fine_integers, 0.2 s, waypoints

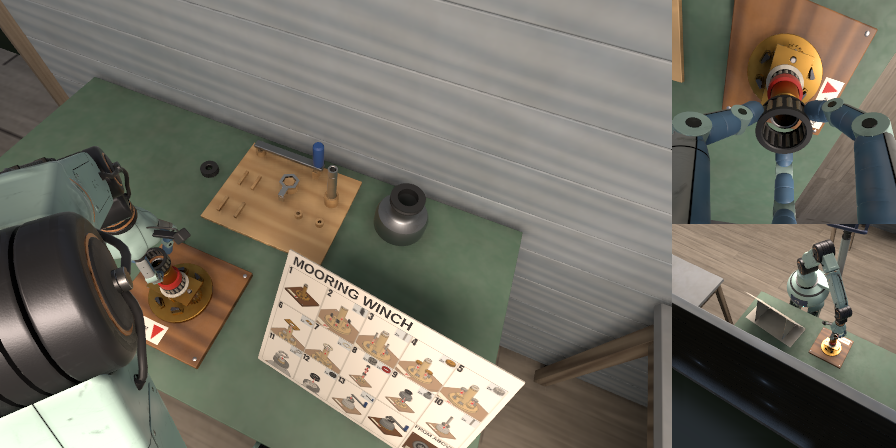R 306 383 189, 1 0 -100, -98 21 -1, 42, tips 0 -29 146, 25 15 146, -24 14 146. Base. Camera 144 -36 867, 48 18 -86, 40 -92 4
30625,38326,18900,-19732,24386,-104,4179,0,-2922,14579,2542,1458,14603,-2426,1429,14594,0,0,0

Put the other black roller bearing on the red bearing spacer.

30674,38350,17804,-19713,24378,-89,2682,0,-1895,14241,1273,730,14075,-1156,779,14093,-19,17,0
